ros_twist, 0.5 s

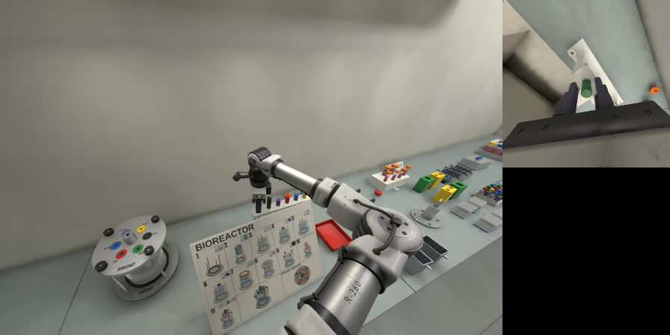R 689 -220 192, 0 0 -100, 93 -36 0, 32. Base. Camera 253 -30 700, 78 -28 -56, -34 -94 0

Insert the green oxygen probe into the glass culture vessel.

twist: {linear: {x: 0.000, y: 0.000, z: 0.000}, angular: {x: 0.00, y: 0.00, z: 0.00}}
gripper: {position: 0.000}
cmd_vel: {linear: {x: 0.000, y: 0.000}, angular: {z: 0.000}}
